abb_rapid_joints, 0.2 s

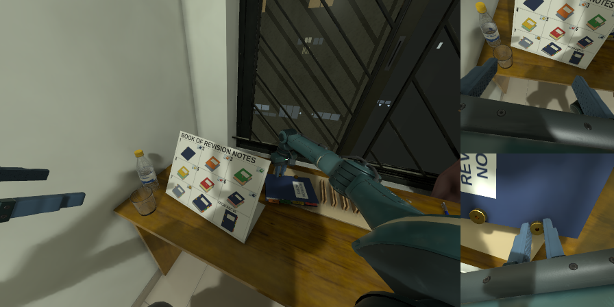R joints 62 44 -54 44 65 -87 1, 559 -482 802, 0 -1 -100, 11 99 -1, 19. L joints 51 60 -17 135 -92 81 13, 403 175 1113, 54 -56 -63, -75 -66 -5, 110. Torso joints 358. Base. Camera 112 -34 1306, 77 -32 -55, -38 -93 0
T_ROB_R: MoveAbsJ [62.3,44.2,-53.7,44.3,64.7,-86.7,1.0], vmax, fine, tool0;
T_ROB_R: g_MoveTo 18.7;
T_ROB_L: MoveAbsJ [51.3,60.3,-16.9,134.8,-92.4,81.0,13.2], vmax, fine, tool0;
T_ROB_L: g_MoveTo 110.0;
Set_torso [358.3];
Set_base [0.0,0.0,0.0];

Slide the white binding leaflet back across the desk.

T_ROB_R: MoveAbsJ [61.6,43.7,-51.5,43.8,63.3,-87.2,29.0], vmax, fine, tool0;
T_ROB_R: g_MoveTo 0.0;
Set_base [0.1,0.1,0.0];
